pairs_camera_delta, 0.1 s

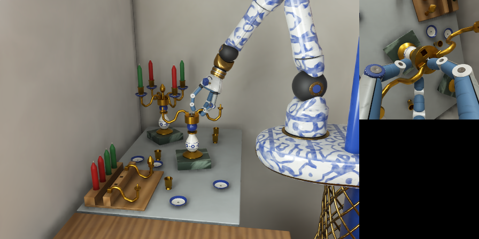R 80 -36 1311, -43 89 18, -51 -40 76, 31, tips 0 -23 147, 21 12 147, -20 11 147. Base. Camera 1395, -3 -95 -30

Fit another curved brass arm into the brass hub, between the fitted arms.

position x=-4 y=-26 z=-13 rotation rx=+0.3 ry=-0.8 rz=-0.1 grip=-1 thumb thumb_x=+0 thumb_y=+0 thumb_z=+0 index index_x=+0 index_y=+0 index_z=+0 middle middle_x=+0 middle_y=+0 middle_z=+0 | base forward=+0 left=+0 turn_left=+0.0
